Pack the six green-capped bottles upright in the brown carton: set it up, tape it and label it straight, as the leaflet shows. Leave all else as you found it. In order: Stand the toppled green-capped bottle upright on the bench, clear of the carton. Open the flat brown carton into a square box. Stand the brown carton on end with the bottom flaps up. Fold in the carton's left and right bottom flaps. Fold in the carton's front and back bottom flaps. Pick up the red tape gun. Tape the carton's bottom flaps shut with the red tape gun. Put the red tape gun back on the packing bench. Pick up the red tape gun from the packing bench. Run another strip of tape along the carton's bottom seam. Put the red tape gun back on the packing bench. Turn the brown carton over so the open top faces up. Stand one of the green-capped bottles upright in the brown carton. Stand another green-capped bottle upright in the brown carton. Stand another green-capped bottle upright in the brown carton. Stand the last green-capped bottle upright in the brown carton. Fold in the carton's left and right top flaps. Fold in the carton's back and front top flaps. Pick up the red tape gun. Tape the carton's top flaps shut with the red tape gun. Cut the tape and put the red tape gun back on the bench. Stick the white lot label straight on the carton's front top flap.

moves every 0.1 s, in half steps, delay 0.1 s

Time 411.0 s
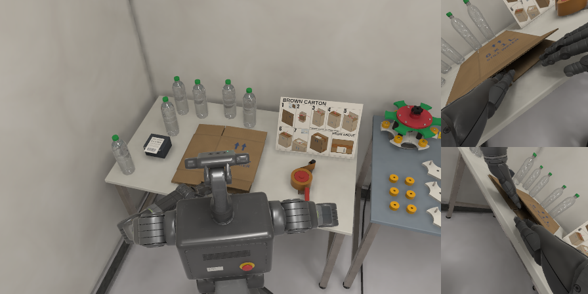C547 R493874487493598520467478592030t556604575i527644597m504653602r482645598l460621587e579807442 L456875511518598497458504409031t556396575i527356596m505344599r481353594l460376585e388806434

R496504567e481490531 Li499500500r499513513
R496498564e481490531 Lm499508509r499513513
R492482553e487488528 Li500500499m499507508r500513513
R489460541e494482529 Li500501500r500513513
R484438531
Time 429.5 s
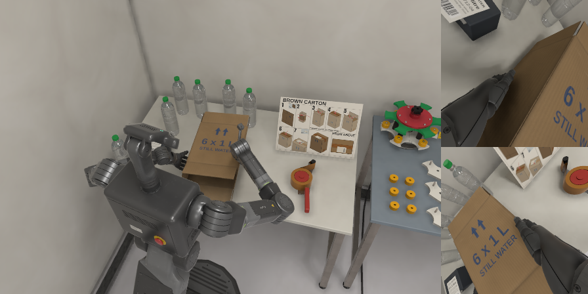C547 R482815542428551546568564535030t556604575i527643597m505653602r483644598l460623585e533792442 L440845553590543505537431438029t556396575i527359600m504347601r482355598l460378585e337800499

R509540508533496499500 L506490502532498490500
R509542508535496498500 L506488502535498490500
R509542508537496500500 L506488505533498489500
R509542508537496500500 L506492505533498489500e508532457
R509542511535496498500 L506492505533498489500
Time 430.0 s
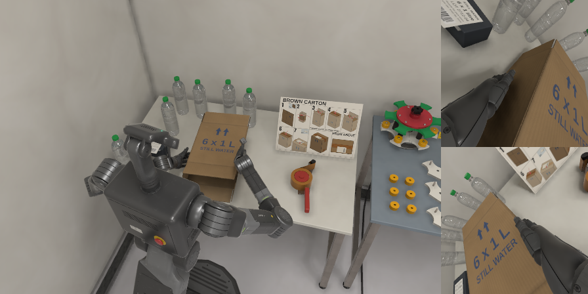C547 R484826545426536556566550556030t556604575i527644597m505653602r483644598l460623585e531801432 L442843555593532517532448421029t556396575i527359600m504347602r482355598l460378585e337807490

R509544511537496497500 L506490505533498489500
R507542511537496500500 L506490505533498489500e539552423
R508542509537496500500 L506492505535496490500e551554415
R502540510531496500500 L507494504531496492500e553546427
R495536509524498499500t497501500 L514494502523498491500
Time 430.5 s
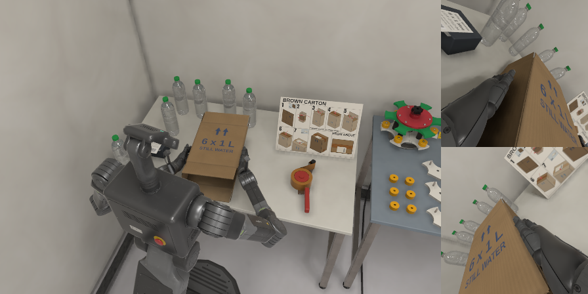C547 R486836548423518561564528572030t557603575i527644597m505653602r483644598l460623585e526808426 L443840557595517526530472409029t556396575i526359600m504347602r482355598l460378585e345818474

R484516510516498500500 L521496500515498494500
R472506508 L528498495
R480472502493502502500 L532468493492500501500r500500499l500499500
R498430493478502505500 L534424487477502502500l500500501
R505398488468500507500e564450499 L535396483468504504500r500501501l500501502e457452610
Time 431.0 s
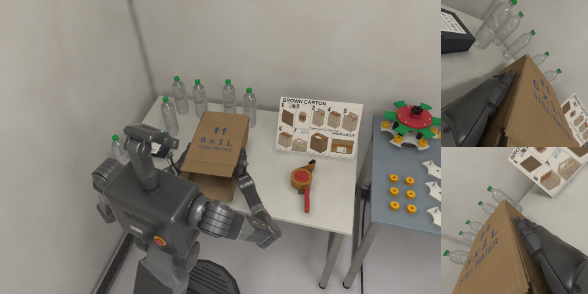C547 R484836549423514562563525573029t555604573i527644597m505653602r483644598l460623585e521812427 L448836557595514528531475408029t556396575i526358599m504346602r482355597l460376584e353823468

R506392484465500507500e568438510 L536394478464504509500e481452609
R507400482464502506500e560436516 L536402478463504510500t500500499i501498497e510460597
R507410482464500506500t501499502e550434524 L536412478463504510500e532468587
R506418484462500507500e541436529 L537422481465504510500i501498496e546474578
R506424484462500507500e533438533 L537426481464504512500t501500500i501498496l500501501e560476574
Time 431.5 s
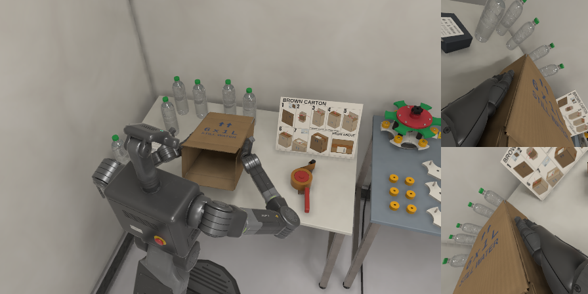C547 R490812545423527558562551559029t555604574i526644597m504653602r483644598l460623585e537796429 L455812553594527519531448420028t553395574i527357598m504347602r483355597l460377585e348812492

R506430484464500506500t502499501e526440535 L537432481464504512500t501500500i501498496e570474569
R507438485464498506500 L537438481464504512500i501498495
R507444485464498509500t502498501i501499500 L537448481464504512500t501501500i501497494l500501500
R507446485464498509500 L537452481463504513500t502501501i500497495l500500499
R507454485464498506500t502498502i501499501m500500501 L535458483463504513500i499500501l501501500e571458555
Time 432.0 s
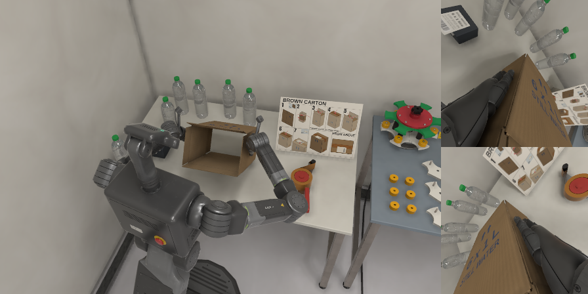C547 R497798542421538548558573537030t556604574i527644596m504654601r482645597l460623585e544781436 L461797550592538507534427440029t554395574i527355594m505346601r482355597l460377584e363805509

R506460487465498507500t500499502i501498502 L535466483464506512500i499502504e564454548
R506468487464498509500 L535474483464506512500l500499500e564460539
R506474487464498509500t501498501m500500499 L535478483463504513500r500501502l500499499
R507480488464498509500t501499501i499498502 L537486481463504513500l500501502
R509488486464498509500t501499501m500500499 L537494481466506513500m500501501r501502502l500502502e559468521
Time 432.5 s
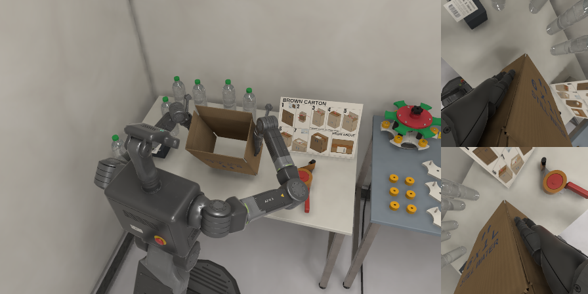C547 R503791538419545537551585509030t555604574i528643596m505654602r483645597l460623585e545771443 L468790548589544491539414467030t557396574i527356597m504346601r482354597l460376584e378796519

R509498486464498509500t500499501i498498502m499500499r499499501 L537504481466506513500r501504504e544462522
R506506487464496512500t500499501m500499500 L537512481464506514500e537460521
R506518487464496512500t501499501i498499502m500500499 L537522481464506512500m501501501r501502501e533466517
R506530487464498512500r499499501 L535536480464506512500r501501501e529474512
R503534487468498510500i497499503m499499500r499499502 L532542480468504510500m501501502e526478509
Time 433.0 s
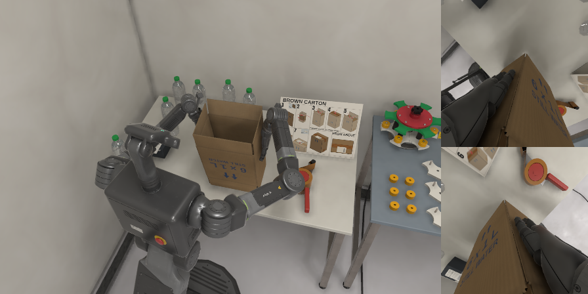C547 R511794535415547523543588480029t555604574i528643597m505654602r482645597l460623585e542766451 L476794545584547473547412494030t557396574i527356597m504347601r482355597l460377585e387788524

R498532490475496508500t500499501i498499502m499500498 L528538482474504509500e520480507
R491522492485496506500t501499501m499500498r500499501 L520528486484504507500t499500500r501502503l500501502e516486506
Ri499496504m500501497 Lm500501501
Rt500500501i499500500m499502495r500501499 Lt499500500m500502502
R482498500t500500501m499503494 Lr500502502
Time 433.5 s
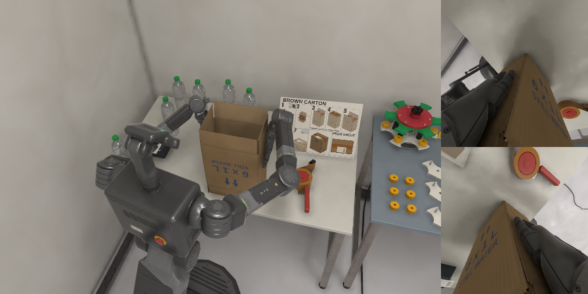C547 R514801532413547516540585466029t556603575i526642599m505653603r482644598l460623585e539766455 L479800543581547465552415507030t555396574i527356597m505346602r483355597l460377585e390784526

R482498500497496503500i500501498m500504493 Lt499500500r499502502
R482498500m500500501
R493498496t501499501m500498504 L499504492t499500500m499501501r499502502
R511498491i501501498m500497505 L481504497
R528486482506496500500i501501497 L463490503503502497500l500501500
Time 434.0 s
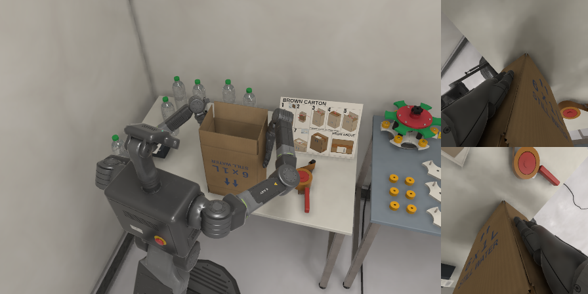C547 R514801532413546515539585466030t557603575i526642599m504654601r482645597l460623585e538766455 L478800543581547465552415507029t553396574i527356597m505347603r483356598l460377586e390784526

R543464474511498496500t499501500i501500499 L445466506510502495500t502500500l500499498e442484514
R536460476511500496500t498501499i501500500 L452462501511500496500m500499499r500499499l500499498e445476516
R514476486507500498500t500501499 L474478499507500498500t502500500l500499499e471482510
R501494496t499501499i500504495
Ri500504495 Lr500499499
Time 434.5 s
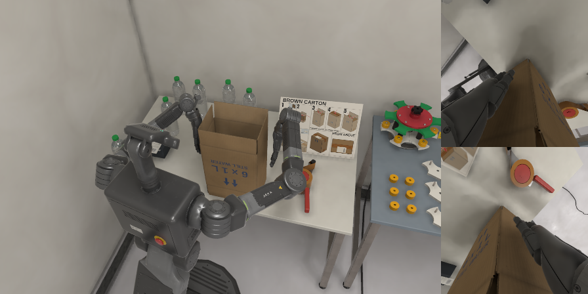C547 R521795528413547518541587472029t557603575i527640602m504654602r482645597l460623585e543764450 L470795544582547468550413501029t555396574i527356597m504347602r482356598l460377585e380782528

Lt501501500
hold
Lt500500501
R495496496 L494498495
hold
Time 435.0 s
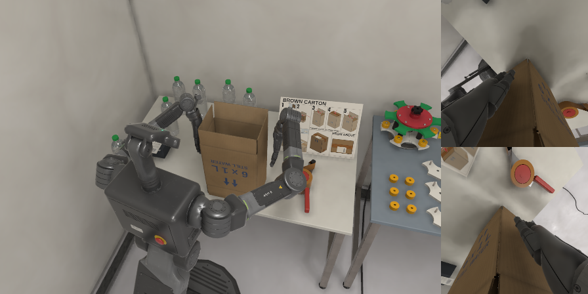C547 R522795529413547518541587472028t556604574i526641600m504654602r482645597l460623585e543764450 L470795544582547467550413501030t556397574i527356597m504347602r482355597l460377585e380782528

hold
hold
R496456502514500496500 L506454500514502496500
R493412502528500492500 L513412500527502489500
R491390495533502489500 L515390494534502487500
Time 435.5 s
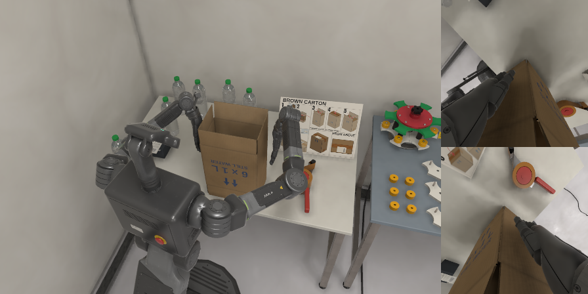C547 R521790530414547521542588478028t556604574i526641600m504654602r482645597l460623585e544763449 L470790545583547470548412495030t556396575i527356597m504347602r482355597l460377585e379781528

R489394491533502489500e526470467 L513392490534502487500
R488394490535502490500 L510392488533500489500
R486396488535500490500 L506396484533500489500
R482396485536500488500 L502396479536500488500
R477398481535500490500 L501398474536502488500e507442514
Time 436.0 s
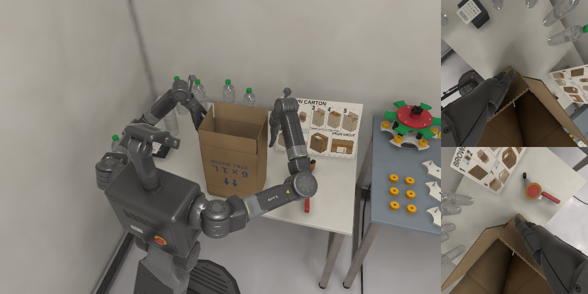C547 R519762528419546536551586505028t556604574i526641600m504654602r482645597l460623585e550756440 L474762542587546484539414467030t556396575i527356597m504347602r482355597l460377585e383769533

R475398477535502490500 L496398471533502489500e493426515
R477404475532502490500 L493406471530502489500e487430512
R483442483521500494500 L494442479519500493500e495460506
R492478494 Le502490501
hold
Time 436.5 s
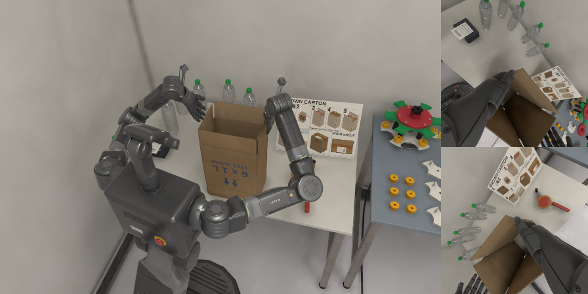C547 R514741523423542549558578525028t556604574i526641600m504654602r482645597l460623585e554751435 L473741536591542494532422446030t556396575i527356597m504347602r482355597l460377585e382754536

hold
hold
hold
hold
R495498496 L495498496
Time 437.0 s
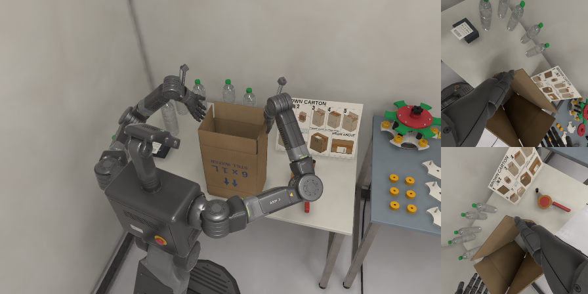C547 R514741524423541548557578525028t556604574i526641600m504654602r482645597l460623585e554751435 L474741537591542494532422447030t556396575i527356597m504347602r482355597l460377585e383754536

hold
hold
hold
R475500508500500503500 L523498491501502496500
R453502515502500507500 L548502483501502490500
R442512519505500512500 L559512479496500486500
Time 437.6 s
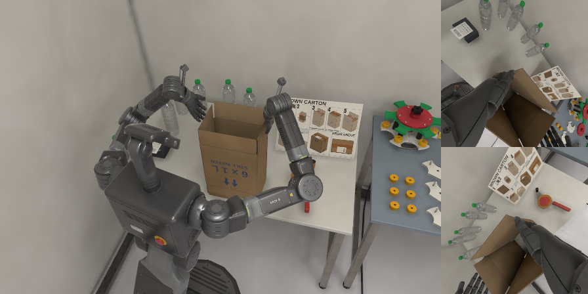C547 R512741524422541548557579525028t556604574i526641600m504654602r482645597l460623585e553751436 L475741536591541494531422446030t556396575i527356597m504347602r482355597l460377585e384754536

R445522519507500516500i500502497r500501499 L554522480494500482500
R453540515507500519500i500500499r500500499 L547540482493502481500
R461554512505500519500m499498502r499500500 L536554486493502481500m499502502r499503503
R472564508i500500499m499499501r499498501 L525562489r499504504
R482566506502498504500i500504495m499499501r497498502 L515564494500500494500r498505506
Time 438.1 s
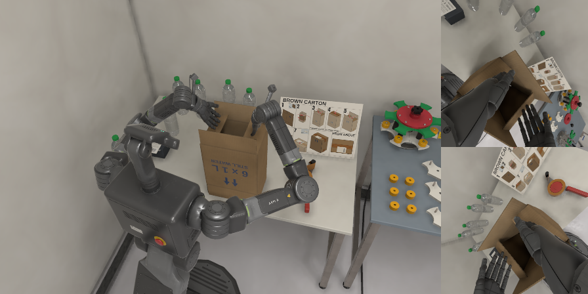C547 R500748528419529550547584528028t556604574i526640602m505654601r484647596l460623585e551759438 L488748532595529492521417449030t556396575i527356597m504346602r484352594l460377585e390763534

R487568502498498496500 L508566496502500504500
R494568500495500488500r496500499 L501566498504500514500r497503503e494518495
R507562495494500482500r498501497 L490562502506500518500r497500500e491508498
R518560491493500481500i501503496r498502496 L479560506507500519500m499499499e484508500
R529556488491502479500m498502498r499503495 L467554509506500521500r499497497
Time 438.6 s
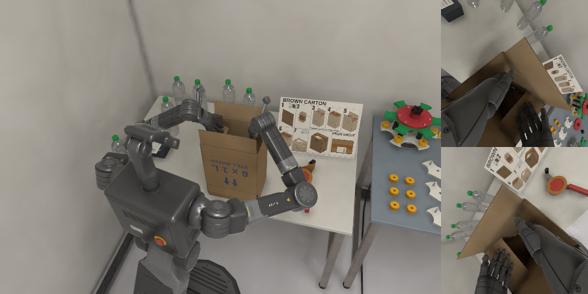C547 R498765529421536549553580527027t556604574i526641601m506652604r482641602l460623585e551766435 L490765532593536493527420447029t556396575i527356597m505349604r482358601l460377585e388770532

R536548486491502479500m497503497r499503494 L463544510505500519500m499498498
R526528491495500488500r501504495 L472526508502498513500m498497497r500497497
Rm497503497r501503496 Lm498496496r500497497
R514506496m499502497r501504496 L492504504
Rr500503496 Lm497497496r500499498
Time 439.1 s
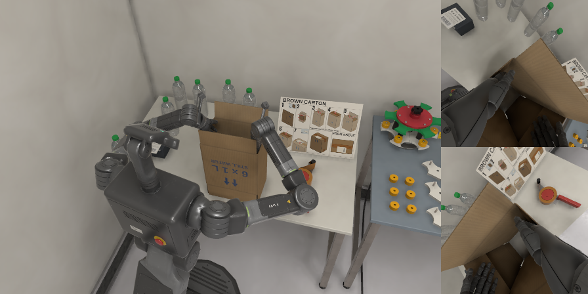C547 R503775527426548547563574524028t556604574i527641601m503654602r483641602l460623585e552766433 L484775533588547494536426443029t556396575i527356597m506349605r482356599l460377585e385771532

Rm501502498r499505494 Lm497496495r500501500
R510498498502502501500m501502498r498506492e504494493 L497496500500500497500m497496495r500500499
R489470504504500511500r498508490e500492503 L515470494496500489500r500496495
R468438510508500522500m501500499r498506493e497492513 L533436489492500478500m498498496r500494494
R467410509511500527500r499505494 L533408486490500471500m500498497r500496495
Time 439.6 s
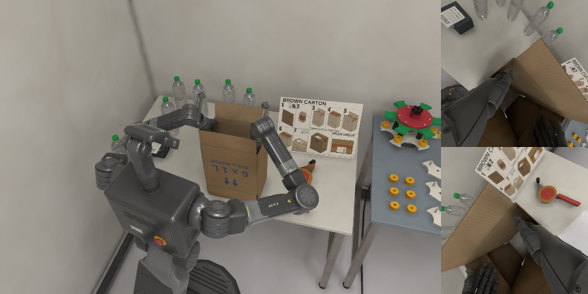C547 R502773528425545548560576523029t556604574i527641601m504655601r482644598l460623585e552766434 L486773533589545494534424444031t556396575i527356597m503345601r482357600l460377585e386771532

R479400503511500525500r500504495 L516400490491500474500m501497495r500500499
R489394501507498519500m500501498r500502497 L505396494493500481500m501500500r500502502
R493392499504500511500r500499502 L500392497498500487500m502503503e521446510
R496392499502500504500r501497505 L497392497m501503504r500501500e524432509
R496394499r501497505 L497392497m501502503r500501500
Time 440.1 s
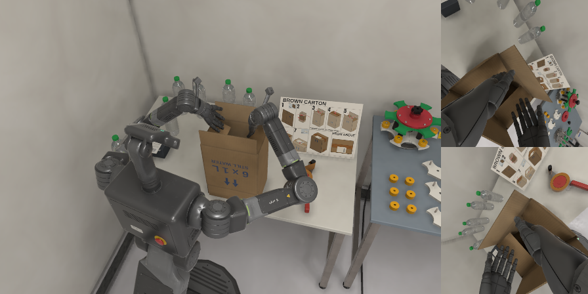C547 R497747529418527550545585529027t556604574i527641601m504651605r482648593l460623585e550759440 L491747531596526492519416450031t556396575i527356597m503344599r483358601l460377585e392763533

R496392499 L497392497r500497496
R497398497 L498400496
R497434497 L497436497
L498476499
hold
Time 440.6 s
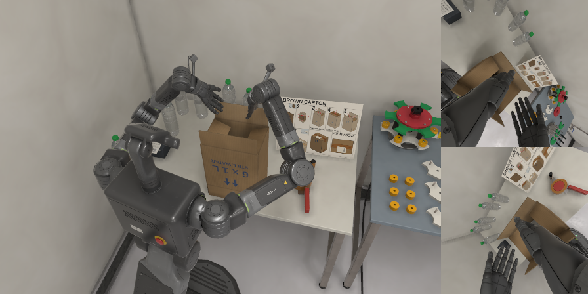C547 R497722529418526550545585529027t556604574i527641601m504651605r483645597l460623585e547744447 L491722531596526492518416450030t556396575i527356597m504346602r483359602l460377585e399745533

hold
R498498499
hold
hold
R498498499 L497498500
R499498502
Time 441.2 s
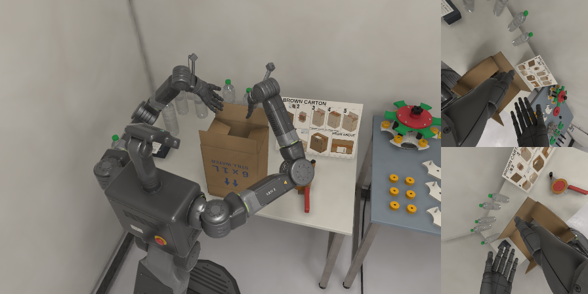C547 R497722529418526550545585529027t556604574i527641601m504651605r483645597l460623585e547744447 L491722531596526492518416450030t556396575i527356597m504346602r483358602l460377585e399745533

hold
hold
hold
B500503505
B501512519
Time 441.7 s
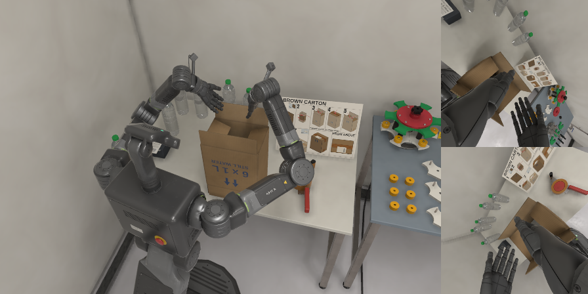C547 R497722530418526550545585529027t556604574i527641601m504651605r483645597l460623585e547744447 L491722531596526492518416450030t556396575i527356597m504346602r483358602l460377585e399745533

B502523537
Lt500500499 B503530549
B503531548
B502525538
B501513519
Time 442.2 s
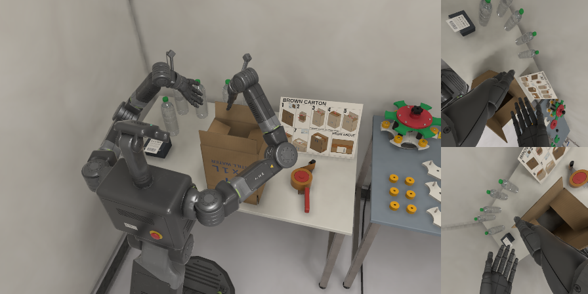C547 R472722545412527539541585534027t556604574i527641601m504651605r483645597l460623585e533743470 L466722546597525504524415453030t555396574i527356597m504346602r483358602l460377585e374745535

hold
hold
hold
hold
hold
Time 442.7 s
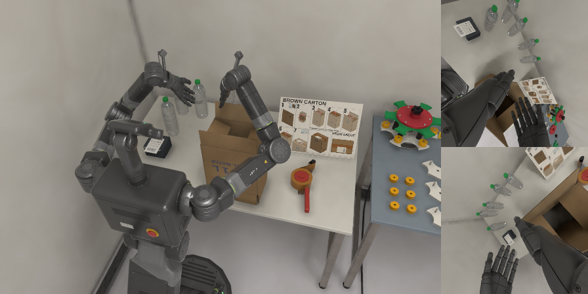C547 R469722546410526536539585536027t556604574i527641601m504651605r483645597l460623585e530744473 L462722546596526507527416453030t555396574i527356597m504346602r483358602l460377585e370745535

hold
hold
L504498493500500500500
hold
hold
